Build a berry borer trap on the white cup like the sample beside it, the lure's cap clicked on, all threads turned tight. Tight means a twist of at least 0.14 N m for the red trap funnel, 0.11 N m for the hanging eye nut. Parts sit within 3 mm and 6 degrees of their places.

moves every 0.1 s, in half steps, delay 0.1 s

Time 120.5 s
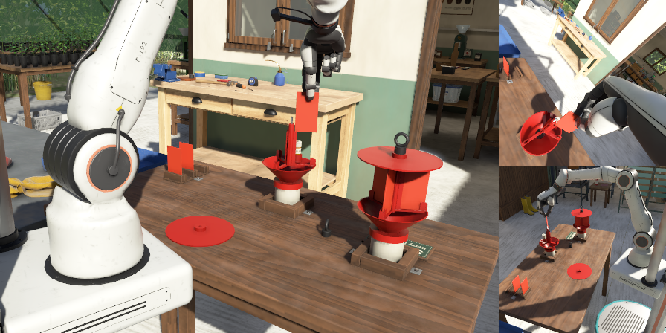C518 R543549566501600508514492599000t521557676i533575678m509576678r486560580l469559572e469478456

hold
Rt503518494i498491496m499492496r499501499
R499498498
hold
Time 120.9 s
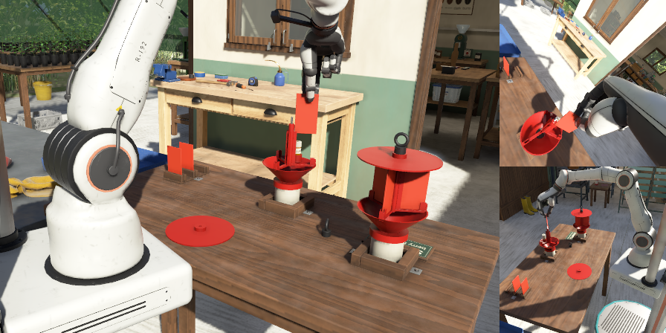C518 R543550566501600508514492599000t521557676i533575678m509576677r486561579l469559572e469478456

hold
R498516496
R497538497
R497554499
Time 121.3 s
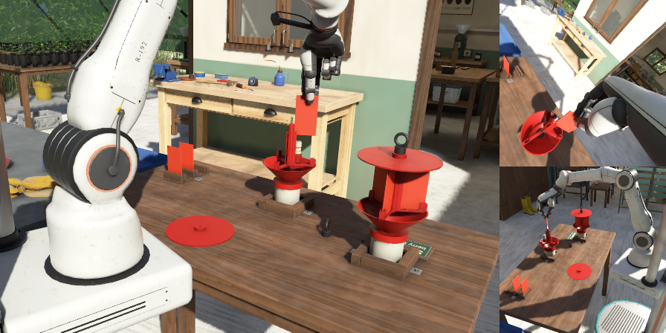C518 R543553566501600508514492599000t521557676i534575678m509576677r485561579l469559572e469478456

R497556499
R497552497
R497540497
R498532496
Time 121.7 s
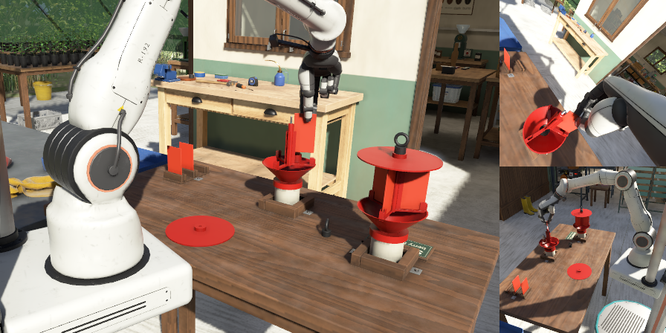C518 R543565566501600507514492599000t521557676i534575678m509576677r485561579l469559572e470479457

R499528498
R501526497
R500524496
R498514496
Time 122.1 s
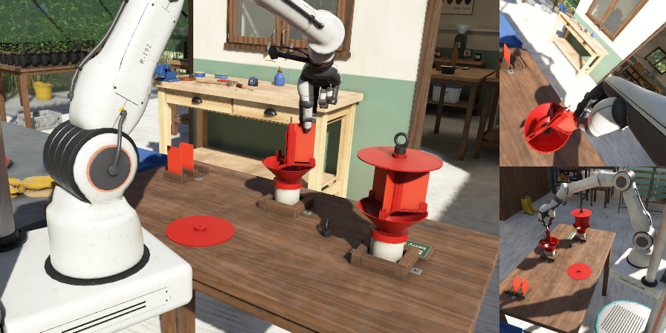C518 R543571566502600507514492599000t521557676i534575678m509576677r485561579l469559572e471480459

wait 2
Rt502509497i499495498m500496498
R499500498500498500500t500499500i500499500m500499500
Ri500501500m500501500
Rt500499500i500502500m500502500
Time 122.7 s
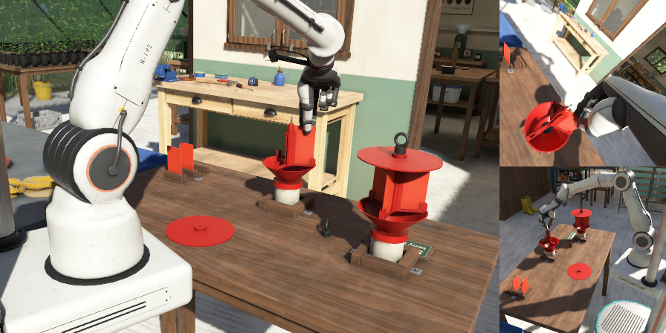C518 R543572566502600508513492599000t521555677i534576678m509576678r485561579l469559572e472480459

R497498497t500499500i500503500m500503500
R497496497500498500500t500498500i500503500m500503500
R499494498t500492500i500509500m500508500r500498505l501498505
R501492497t500489500i500511500m500511500l500498505
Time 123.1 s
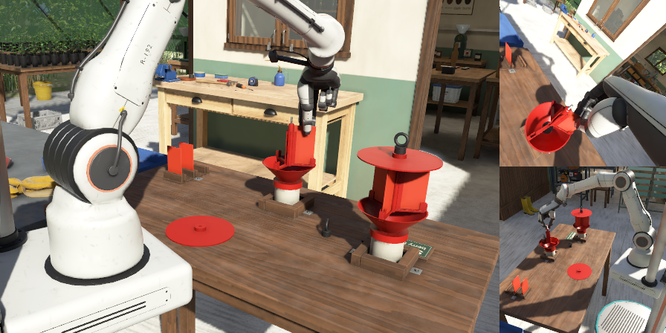C518 R542572566501600508512492599005t521553677i534579678m509580678r485561579l469559572e472480459

R501478497r500498510l501498508
R500458500502502499500i500505500r500498507l501499506
R499440512502504499500r500500505l501500504
R494436531500504500500r500500503l500500502
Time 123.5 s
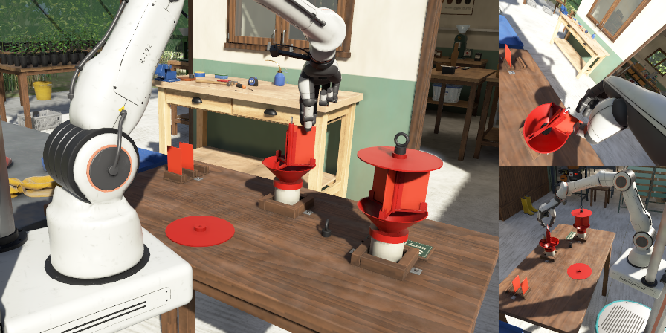C518 R543566567502600508513492599026t521543677i534590678m509590678r486558590l469556581e470479458

R488458567498506501500r500500503l500500502
R476486594498510501500
R449500601499512498500r500499502l501500502
R424498590501514497500l501499501
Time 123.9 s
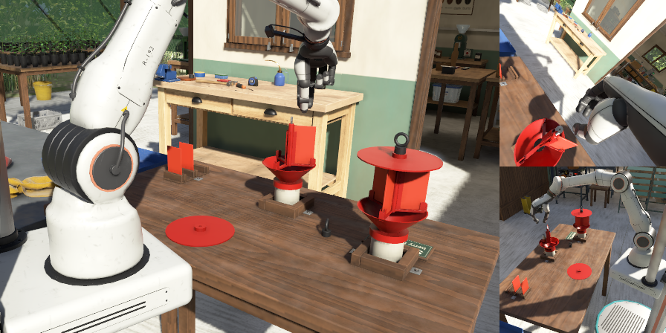C518 R540559580501600507518493598026t521543677i534590678m509590678r486558593l469556583e471482464

R406496574502516499500l501499501
R399496569502516499500
R396498566502514499500
R396500566502514499500
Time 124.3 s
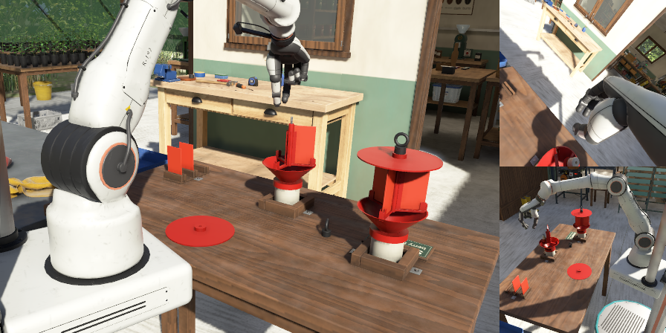C518 R521559598502600506529494596026t521543677i534590678m509590678r486557594l470555584e465484471

R398506561502514499500
R395518555500514500500
R398532545500514500500
R397544539502514499500
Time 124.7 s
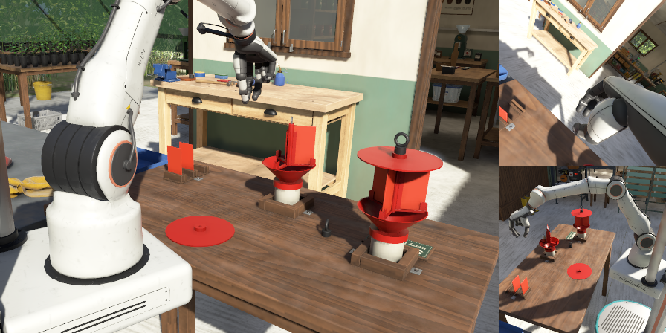C518 R499561611503600505539494592026t521543677i534590678m509590678r486557594l470555584e456485478

R400558531503512501500
R402564526501510502500
R407570522500512500500
R407568522500512500500
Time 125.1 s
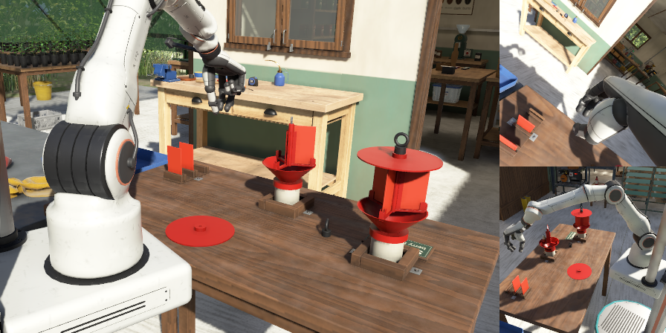C518 R477574619503600505548495588026t521543677i534590678m509590678r486557594l470555584e448489484

R410564520501510502500
R420556518501508502500
R441542511500506500500
R461526506502504499500
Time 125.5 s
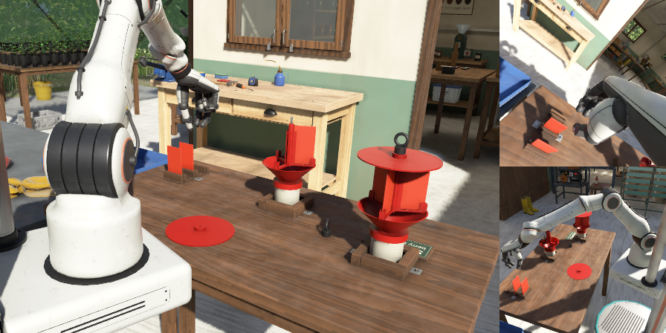C518 R457589624503600504555495583026t521543677i534590678m509590678r486557594l470555584e441495492

R479510503503502501500
R492502497
hold
R501498497
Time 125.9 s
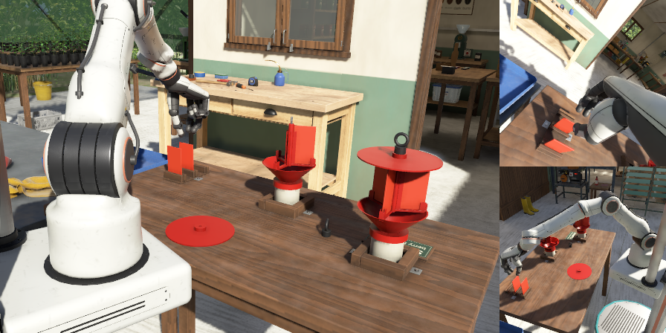C518 R452593625504600504557494582026t521543677i534590678m509590678r486557594l470555584e438497494

hold
R499498498
hold
hold
R494514501500496500500
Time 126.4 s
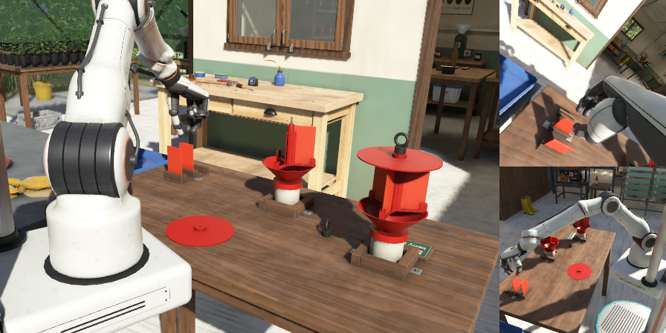C518 R451593625503600504557495582026t521543677i534590678m509590678r486557594l470555584e438497494

R487530506500494500500t501504499i500499500m500499500r500500499l500500499
R489540505500494500500t500501500r500501500l501500500
R494536501t500504499r500500499
R497530497t501507498i499497499m500497499r500501496l501501497
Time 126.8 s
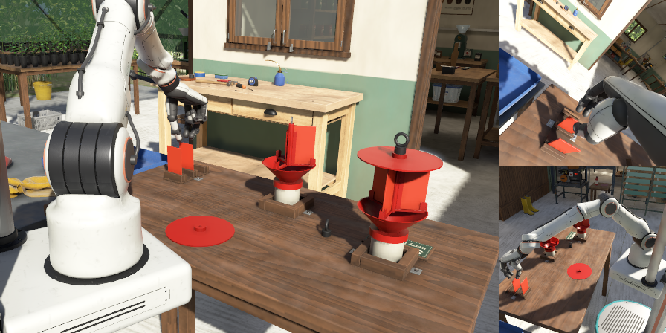C518 R450599627503600504554495584024t521545676i534589678m509590678r486557593l470555584e438499496

R499520498t500499500i500499500m500500501r500500501l500500501
R499510498i500501500r500500501l500500501
R501504497m500501501
Rt500498501
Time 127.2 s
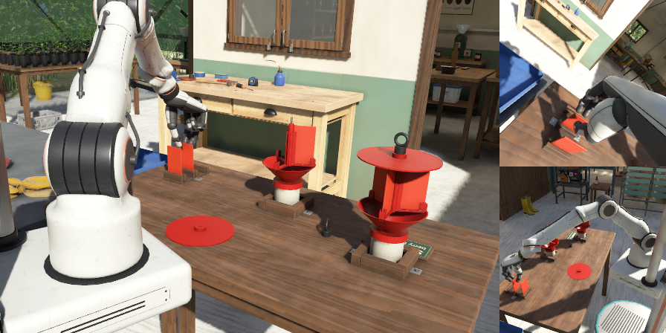C518 R449604627503600504553495584022t521546676i533588678m509589678r486557593l470556584e438501497

hold
hold
Rt500505500i500496500m500494499
hold
Rt500505500i500496500m500494500
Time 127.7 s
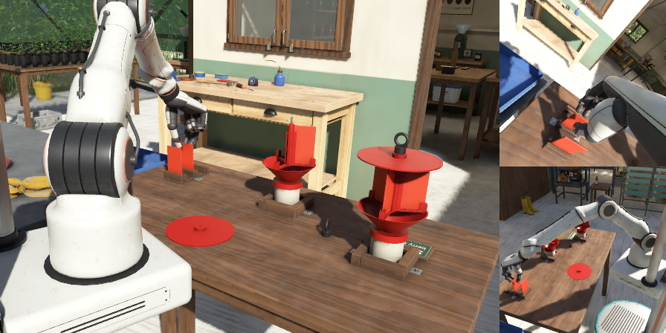C518 R449604627503600504553495584017t521547677i534587678m509585678r486557594l470556584e438501497

Rt500504500i500496500m500495500
Rt500504500i500496500m500495500
Rt500504500i500496500m500495500
Rt500504500i500496500m500495500
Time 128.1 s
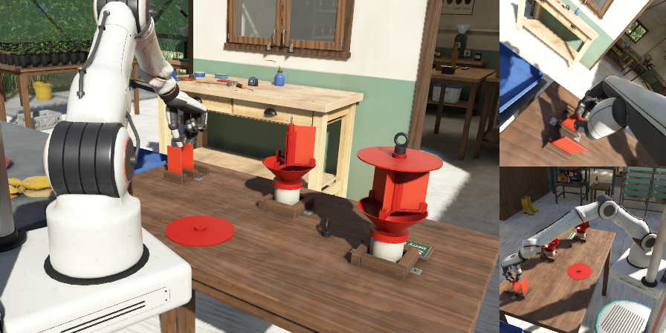C518 R449604627503600504553495584008t521551677i534583678m509579678r486557594l470556584e438501497

Rt500504500i500496500m500495500
Rt500505500i500496500m500496500
Rt499500500i500495500m500500499
Rt500499499i500495500m500500499
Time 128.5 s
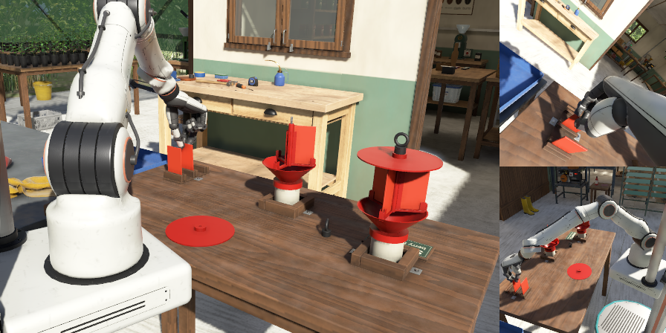C518 R449604627503600504553495584001t521554677i534577678m509576679r486557594l470556584e438501497

Rt500505499i500499500m500497499
Rt501513496i499498498m499493498r500500497l500500498
Rt502520494i498495497m499491496r500500496l501500496
R498488496t502521493i498493497m499490495r500500496l501501496
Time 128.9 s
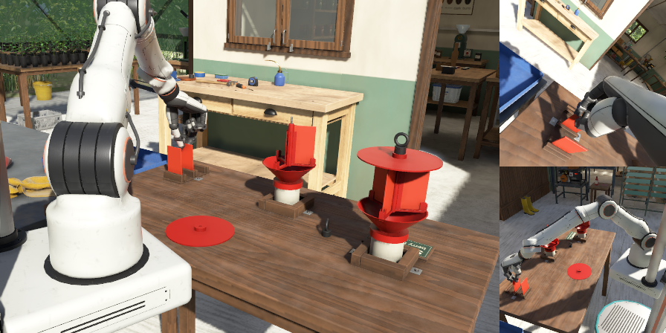C518 R449604627503600504553495584000t521556677i534576678m509575678r486557592l470556583e438501497

R498470496t502519493r500500496l501501496
R508448492m499489495r500500496l501501496
R522432486500504500500r500501496
R546430475500510500500i498492497r500501496l500501497
